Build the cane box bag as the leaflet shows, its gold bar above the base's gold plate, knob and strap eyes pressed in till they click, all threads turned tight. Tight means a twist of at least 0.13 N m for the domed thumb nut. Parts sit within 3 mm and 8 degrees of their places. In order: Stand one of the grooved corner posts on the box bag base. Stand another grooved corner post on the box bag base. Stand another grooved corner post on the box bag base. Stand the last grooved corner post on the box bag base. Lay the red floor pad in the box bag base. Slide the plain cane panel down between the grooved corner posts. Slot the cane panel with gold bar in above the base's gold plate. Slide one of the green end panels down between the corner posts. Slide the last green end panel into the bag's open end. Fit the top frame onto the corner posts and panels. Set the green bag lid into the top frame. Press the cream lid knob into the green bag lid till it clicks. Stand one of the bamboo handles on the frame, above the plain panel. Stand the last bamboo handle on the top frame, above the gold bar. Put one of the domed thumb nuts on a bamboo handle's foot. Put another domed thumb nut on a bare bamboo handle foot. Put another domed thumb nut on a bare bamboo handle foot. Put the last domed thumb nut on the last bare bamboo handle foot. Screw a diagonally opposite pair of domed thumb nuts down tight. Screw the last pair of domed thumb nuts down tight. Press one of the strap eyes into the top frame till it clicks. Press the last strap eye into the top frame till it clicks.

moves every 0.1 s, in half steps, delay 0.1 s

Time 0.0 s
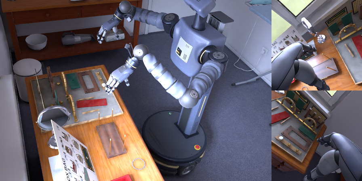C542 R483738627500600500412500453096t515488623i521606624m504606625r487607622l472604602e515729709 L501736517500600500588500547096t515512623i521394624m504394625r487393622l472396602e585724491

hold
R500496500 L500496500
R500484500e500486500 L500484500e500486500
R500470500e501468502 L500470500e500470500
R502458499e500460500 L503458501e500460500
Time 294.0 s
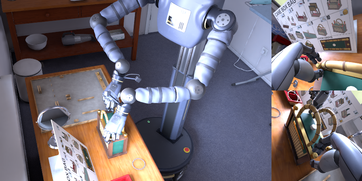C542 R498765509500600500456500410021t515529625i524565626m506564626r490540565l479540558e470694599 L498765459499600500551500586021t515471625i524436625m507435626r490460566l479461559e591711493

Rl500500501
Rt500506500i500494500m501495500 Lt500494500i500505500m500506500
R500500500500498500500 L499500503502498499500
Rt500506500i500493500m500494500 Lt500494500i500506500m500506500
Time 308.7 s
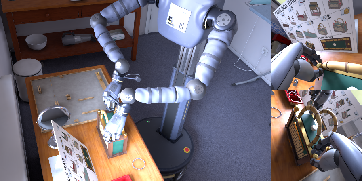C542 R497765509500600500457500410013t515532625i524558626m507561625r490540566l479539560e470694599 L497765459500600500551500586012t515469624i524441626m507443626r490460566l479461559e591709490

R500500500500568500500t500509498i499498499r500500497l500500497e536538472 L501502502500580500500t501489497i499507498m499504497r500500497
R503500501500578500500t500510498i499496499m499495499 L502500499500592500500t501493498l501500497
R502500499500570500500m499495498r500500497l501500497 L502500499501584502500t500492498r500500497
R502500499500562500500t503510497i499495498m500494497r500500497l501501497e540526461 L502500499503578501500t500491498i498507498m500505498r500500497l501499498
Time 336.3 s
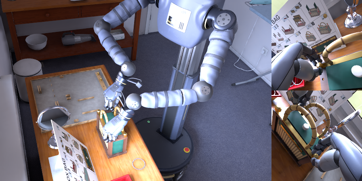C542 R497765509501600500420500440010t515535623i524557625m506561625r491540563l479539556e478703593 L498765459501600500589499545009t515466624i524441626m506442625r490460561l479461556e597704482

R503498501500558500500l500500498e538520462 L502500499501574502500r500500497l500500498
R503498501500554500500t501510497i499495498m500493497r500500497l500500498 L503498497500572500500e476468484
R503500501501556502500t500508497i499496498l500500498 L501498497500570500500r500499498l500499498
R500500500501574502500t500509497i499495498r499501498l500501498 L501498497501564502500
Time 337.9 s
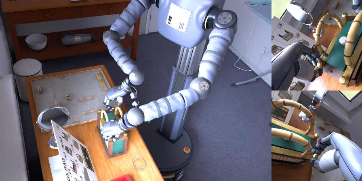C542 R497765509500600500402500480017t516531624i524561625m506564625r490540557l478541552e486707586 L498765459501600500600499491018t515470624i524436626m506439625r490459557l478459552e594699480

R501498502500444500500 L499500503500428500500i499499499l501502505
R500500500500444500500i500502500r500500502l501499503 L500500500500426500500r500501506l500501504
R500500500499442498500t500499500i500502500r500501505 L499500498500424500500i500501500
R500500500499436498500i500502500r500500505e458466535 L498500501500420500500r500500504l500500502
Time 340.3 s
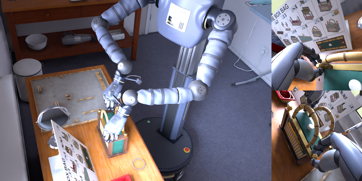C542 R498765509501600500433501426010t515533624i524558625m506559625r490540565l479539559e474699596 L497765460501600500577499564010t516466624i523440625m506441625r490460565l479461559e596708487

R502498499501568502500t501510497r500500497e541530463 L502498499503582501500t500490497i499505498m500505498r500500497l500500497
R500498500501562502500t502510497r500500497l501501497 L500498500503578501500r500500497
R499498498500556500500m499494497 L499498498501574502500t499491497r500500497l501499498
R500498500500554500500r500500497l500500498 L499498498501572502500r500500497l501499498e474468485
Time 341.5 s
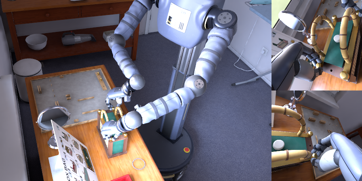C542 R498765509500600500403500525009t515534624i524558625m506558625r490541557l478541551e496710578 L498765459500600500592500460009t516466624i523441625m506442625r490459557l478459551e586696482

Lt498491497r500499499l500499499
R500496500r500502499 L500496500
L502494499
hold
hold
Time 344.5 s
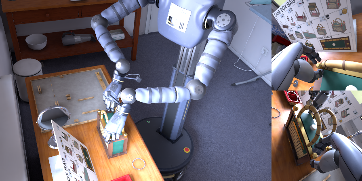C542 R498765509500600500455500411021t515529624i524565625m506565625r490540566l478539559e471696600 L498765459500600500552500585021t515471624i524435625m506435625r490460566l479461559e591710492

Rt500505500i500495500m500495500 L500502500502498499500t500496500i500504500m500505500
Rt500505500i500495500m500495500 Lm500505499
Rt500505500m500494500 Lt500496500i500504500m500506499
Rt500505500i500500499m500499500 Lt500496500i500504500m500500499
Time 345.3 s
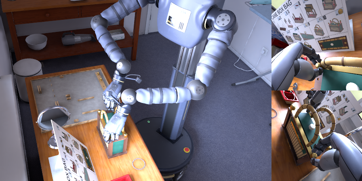C542 R497765509500600500439500421011t515535625i524561626m506560626r490540565l479539559e474700597 L497765460501600500570499572012t515466624i523440625m506438625r490460566l479461559e595708487

R502500499500570500500t501509497r500500497l501500498e542532460 L504498498501586502500t500490497i499505498
R502500499500562500500t502511496m500495498r500500497l501500498 L501498497501580502500r500500497l501500497
R500498500501558502500t503511497i499494499r500500497l500500498 L499498498501576502500t498492497r500500497
R500498500501554502500r500500497l500500498 L499498498501572502500i500504499l501499498e472466486
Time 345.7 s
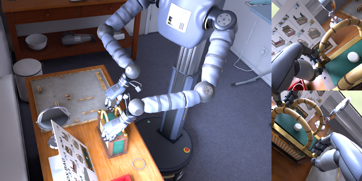C542 R498765509501600500408500461010t514535624i524560625m506559625r490540561l479540555e483706589 L498766460501600500599499516010t517465624i523441625m507440625r490460562l479461556e597702481

R499500498500558500500t503508498i498495499m500497499r500501497l500500498 L499496498501570502500t498491497r500500497l500500498
R499500498500578500500t502507498l500501498e556518452 L498496496500564500500
R500500500500582500500t503508497 L497496499501552502500i499503499r500499497l500500498
R500500500503550501500t503510497i499495498r499501498l500501499 L497496499501528502500
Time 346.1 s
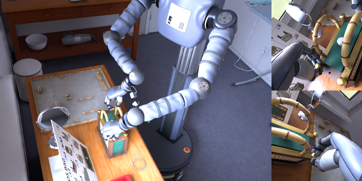C542 R498765509500600499401500511010t514534624i524560626m506558625r490541558l479540553e494710580 L498765459501600500595499468009t516465624i524442625m507440625r490460559l479461554e587697482

Rt503508497i499496498m500498499l500501499
Rt502508498r500501499 Lt497493498i500502500r499499498l500499498
Rr500501500 L498496501500500500500
Ri499495499m500499500 Lt497495499i500501500r500499499l500499499
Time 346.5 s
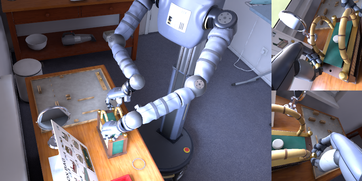C542 R498765509500600500403500525010t515534624i524560625m506558625r490542556l478541551e496710578 L498765459500600500592500461010t516465624i524442625m507439625r490459557l479460552e586696482

Lm499504498r500498500l500499500
Lt498494498r500499500
Rt502507498 L500498500
Rt501503499i500498499 Lt499498499m500502499
R498500501500498500500t500499500i500501500m500501500 Lt500501500i500499500m501500500
R500500500498470501500t500498500i500502500m500502500 L500498500500484500500t500502500i500498500m501498500
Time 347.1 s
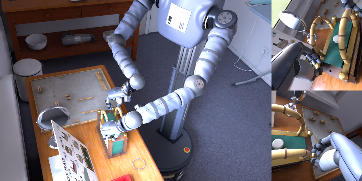C542 R498765509500600501403500525011t515533624i524560626m506558625r490542557l478541551e496710578 L498765459500600500592500460011t515466624i524442625m506439625r490457556l478459551e586696482

R500500500497430499500t500498500i500503500m500504500e445486543 L500498500499460498500t500503500i500497500m500497500
R501500502499420498500t500497500i500504500m500504500 L503502503499444498500t500503500i500496500m500496500
R502498504502434499500t500498500 L502502504500434500500m500498500e548520495
R501498502500444500500m500503500r500499504l500499503 L501502502500430500500i500497500r500502503l501502502
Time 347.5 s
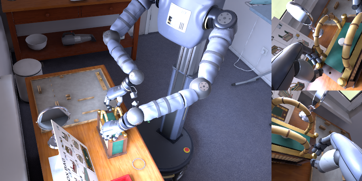C542 R498765509500600500402500479018t515530624i524564626m506562625r490542557l478541551e485707587 L498765459501600500600499491018t516470624i524437625m506435625r490457556l478459551e595700480

R500500500500444500500t500499500 L501500502500428500500r500501504l500501503
R500500500500442500500e458474533 L501500502500424500500r500503505l500501503
R501500502499440498500r500498504l501498503 L498500501501422502500r500501506
R499500503499430498500l501498503 L496500502500412500500l500500502
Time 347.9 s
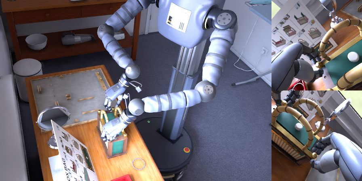C542 R498765509499600501420500440021t515529624i524565626m506565625r490541561l478540555e477702594 L498765459501600500590499545020t516471624i524435625m507435625r490460561l478460555e598705483

R499500503499420498500i500499500r500499503l501499503e454456539 L498500501499404498500
R498498501499442498500r500500502 L498498501497430499500t499501500r500500502l500500502
R498498501499476498500l500500502 L500500500497470499500
R501500497r500501502 Ll501500502
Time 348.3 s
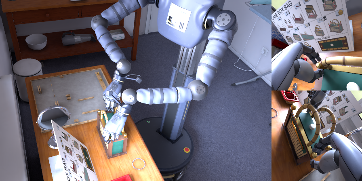C542 R497765510500600500455500411021t515529624i524565626m506565625r490540565l479539558e470695600 L497765460500600500553500585021t515471624i524435625m507435625r490460565l478460557e591709490

R503500497
hold
Ll500501501
Rt500505500i500494499m500496500 Lt500496500i500505500m500505500l500501501
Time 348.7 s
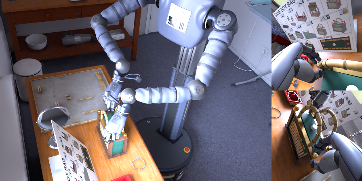C542 R498765509500600500456500410021t515529624i524565626m506565625r490540566l479538559e470695600 L498765459500600500552500585021t515471624i524435625m507435625r490460566l479460558e591709490

hold
Ri500494500m500495500 L500500500t501496500i500505500m500505500
Rt500504500i500501500m500495500 Lt500496501i500499500m500500499
Rt500504500m500501500
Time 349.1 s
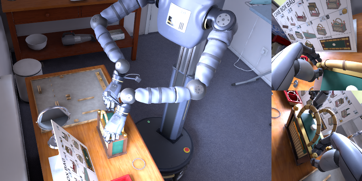C542 R498765509500600500455500411012t515533624i524560626m507561625r490540566l479538559e470695600 L497765459500600500552500585013t515467624i524439626m507439626r490460566l479461559e591709490

Rt500503499i499497499m500499499l500501500 L501500502t500500499i499502500m500502500
R501500502500514500500t501505498i499494499m500497498r500500497l500501498 L500500500502516499500t501496498i499506499m499505499r500500499
R500500500500550500500t501503498m500495498l501500497 L500500500502558499500t501492497i499508498m499507498r500500497l501500498
R502500499500576500500t501505499r500500497l501500497e542540465 L502500499501588502500t501489497
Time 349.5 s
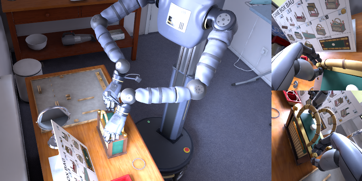C542 R497765509501600500447500415011t515535624i524560626m507560625r490541565l478539558e473698598 L497765459501600500561499579011t515466624i524440626m506440625r490460565l479461559e594708488

R504498498501576502500t501507498r500500497l501501498 L504498498501590502500r500500497l501499497
R502498499501566502500t501508498i499496499m499496499r500500497l501501498 L502498499501582502500r500500497
R500500500500560500500t502509497r500500497l500500498 L500498500501576502500t499491497i499506498m500505498r500500497l500500498
R498500501501556502500t502510497i499495498m500495498r500500497l500500498e537518465 L500498500500572500500r500500497l500500498e484464478
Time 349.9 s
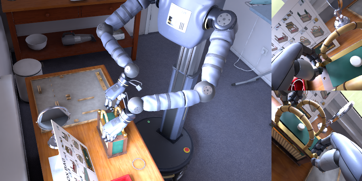C542 R498765509501600500411501454010t514535624i524559626m506560625r490540561l479540555e482706591 L498765459501600500596499526009t516465624i524440625m506441625r490460562l479460556e597701480

R498498501501552502500l500500498 L500498500500570500500
R498498501501558502500t502508498i499496499m500497499r500501497l500501498 L499498498501566502500r500499497l500499498
R500498500500578500500 L499498498503562501500
R500498500500578500500l500501499e558514451 L500498500501550502500
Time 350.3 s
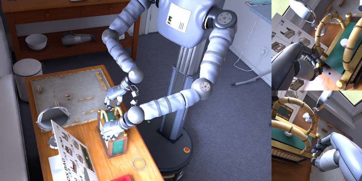C542 R498765509500600500400500497010t515535624i524559625m506559625r490541558l479540552e492710582 L498765459500600500597500476008t516465624i524441625m506442625r490460558l479460553e588697481

R503500501501544502500r499501499l500501499 L501498502500526500500t498490497m500504499r499499499l500499498
R501500502501514502500t501507498 Lt498494498i499503499m501502499
Rt501506498r500502499 Lr500499499
L501498502500500500500r500498499
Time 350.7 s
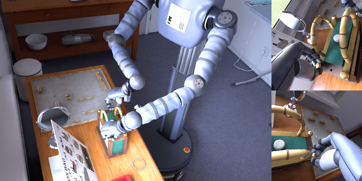C542 R498765509500600500403500526010t515535624i524559626m506560625r490542556l478542551e496710578 L498765459500600500592500460009t515465624i524441625m506441625r490459557l478459551e585695482

Rt501507498r500501500
Rt501508497
Rt501507498i499496499m500498499
Lt499493498i499504499m500504499
R501498502 L500496500
L502496499t499492498
Lt499492497
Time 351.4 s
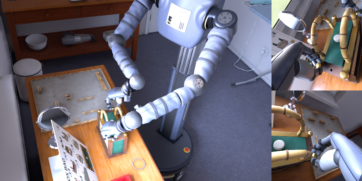C542 R498765509500600500403500526010t515535624i524559626m506560625r490543556l478542551e496710578 L498765459500600500592500460009t515465624i524440626m507440626r490457556l478458551e585695482

Li499505498
hold
Rt501506499i499497499 Lt499493498i499504499
Rt500502499i500499499m500499499 Lt500497499i499502499m500502499
R501500502500496500500t500499500i500501500m500501500 L501496502500498500500t500501500i500499500m500499500
R500500500500464500500t500498500i500502500m500502500 L500498500500480500500t500502500i500498500m500498500
R500498500500426500500t500497500i500503500m500503500e444484541 L500498500500460500500t500503500i500497500m500497500
R501498502499422498500t500496500i500504500m500504500 L503500503499444498500t500503500i500497500m500496500e553522491
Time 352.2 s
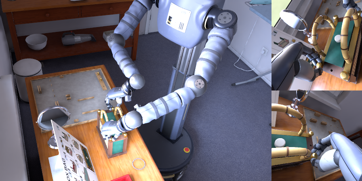C542 R498765509500600500400500507014t515533624i524561626m506562625r490543556l478542551e491709583 L498765459500600501595500470014t515467624i524438626m507439626r490457556l478458551e590697480

R502500504499436498500 L502502504499434498500i500498500e548530501
R501500502500444500500i500503500r500500503l500500502 L501500502500430500500i500498500m500498500
R500500500500444500500r500498506l500499503 L500498500501426502500t500501500i500499500r500502504l501502503
R500498500500442500500r500499503l501498506 L500500500500424500500r500501504l500502505
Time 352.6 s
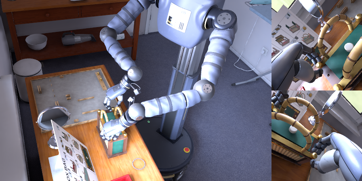C542 R498765509500600500409500459021t515529624i524565626m506565625r490543558l478542552e481705591 L498765459501600500598499518019t515469624i524435626m507435626r490457556l478459551e598702481

R500500500499440498500i499500500r500497504l500499504e460468533 L496500502500422500500t500501501r500502507l500501504
R498500501499428498500r500498504l500500503 L496500502498412501500i499501500l500500502
R498500501499420498500l500500502 L498500501497404499500r500501505l500500502
R500500500499446498500i501500500 L501500502499432498500r500500502
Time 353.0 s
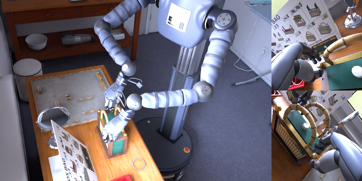C542 R497765509500600500441500419021t515529624i523564625m506565625r490540564l478540557e472697599 L498765459500600501569500572021t515471625i524435626m507435626r490460564l478460556e593708489

R502498499500480500500r500501501 Lr500500502l500500502
R504500498500496500500 L504504498t500501500
Rr500500501l501499501 Ll501500502
R500500500r500500501 L500500500500500500500
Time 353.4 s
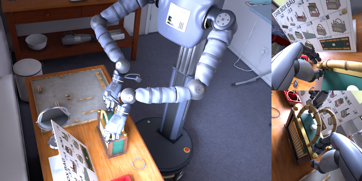C542 R498765509500600500455500411021t515529624i524565625m506565625r490540565l478540559e471696600 L498765459500600500553500585021t515471625i523436626m507435626r490460566l478460558e591709490

Rt500503500i500496500m500497500 Lt500495500i500504500m499505500
Rt500504500i500495500m500496500 L498500501500498500500t501493500i500506500m499506500
R498500501500498500500t500504500i500495500m500495500 L500500500500496500500i500506500m500506500
Rt500504500i500494500m500495500 Lt500499499i500506499m500506499
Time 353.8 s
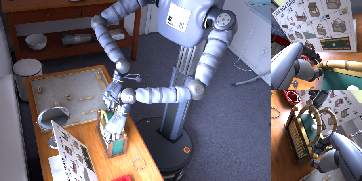C542 R498765509500600500455500411014t515532624i524561626m506562625r490540566l479539559e471696600 L497765459500600500552500586013t515468625i524440626m506440626r490460566l479460559e591709491

Rt500504500i499500500m500495500 Lt500499499i500501499m500506499
Rt501502499i499498499m500499499 Lt500495499i500503499m500501499
R501500502500504500500t501507498i499496498m500498498r500500498l500500499 L501500502500506500500t501489498i499505499m500501499r500500498l500500499
R503500501500536500500t501509497i499494498m500497498r500500497l500500497e515516485 L501500502500542500500t501488497i499506499m500502499r500500497l500500497
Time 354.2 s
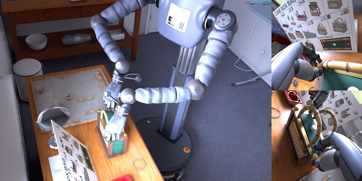C542 R497765509500600500456500410012t515533624i524560626m506560625r490540566l479539559e471696600 L498765459500600500551500586011t515467625i524441626m506443626r490460566l479460559e591709491

R502500499500570500500m500496498r500500497l501500497 L500500500500582500500i499506498m500503498r500500497
R501500497500578500500t501506498r500500497 L502500499500592500500m500504498r500500497l501500498
R502500499500570500500t502507498r500500497l501501498e542532460 L502500499500584500500t501489497i498507498m500505498r500500497l501499498
R502498499500562500500t502509497m500495498r500500497l500500498 L502500499501578502500i498508497r500500497l501499498
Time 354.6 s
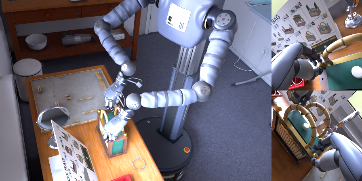C542 R498765509501600500420500440010t514534624i524559625m506560625r490540562l479539556e479703593 L498765459501600500589499546009t515465625i525440626m506442625r490460562l479460556e597704483

R500498500501558502500t502510497r500500497l500500498 L502500499503576501500t501488496i498509497m500506497r500500497l500500498
R502498499501554502500r500500497l500500498 L502500499502572499500r500500497l500500498e477468486
R502498499501556502500l500501498 L502498499500570500500l500500498
R502498499500574500500r500501498l500501498 L502498499501564502500r500499498l500499498
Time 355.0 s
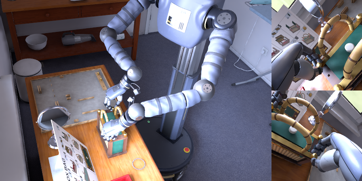C542 R498765509500600500402500479010t514534624i524559625m507560625r490540559l479540553e488708586 L498765459501600500600499492008t515465624i524441626m507442625r490460559l479460553e593698480

R500498500500584500500e560514448 L500498500501556502500
R503498501501556502500 L500498500501534502500
R503498501501520502500t502509497r499501499l500501499 L500498500500512500500t500492498i498507498m499504499r499499499l500499499
hold
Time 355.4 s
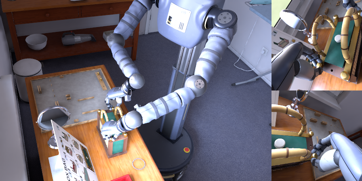C542 R498765509500600500403500525010t515534624i524559625m507560625r490541557l479540552e496710578 L498765459500600501592500461009t515465624i524441626m507442625r490459557l478459552e585696482

Lr500499499
Rt501507498i499496498m499496498r500501500 Lt500493498i499505498m500503499
R500498500t500502500i500498500m500499500 Lt500498499i500502499m500501499
R500498500500492500500t500499500i500501500m500501500r500499500 L502498499500496500500t500501500i500499500m500499500
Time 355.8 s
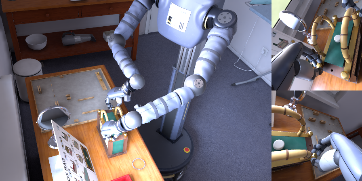C542 R498765509500600500403500525010t515534624i524559625m506559625r490542556l478541551e496710578 L497765459500600500592500460009t515466625i524441626m506443626r490458556l478458551e585696482

R500498500500458500500t500498500i500502500m501503500r500499500 L502498499500476500500t500502500i500498500m500498500r500501501
R500500500500424500500t500497500i500503500m500504500 L503500501500454500500t500503500i500497500m500497500
R501500502500422500500i500503500e440478547 L501500502500440500500t500504500i500496500m500496500e552528495
R501500502499436498500 L501500502500432500500t500504500i499496500m500495500r500500503l500500503e544532505
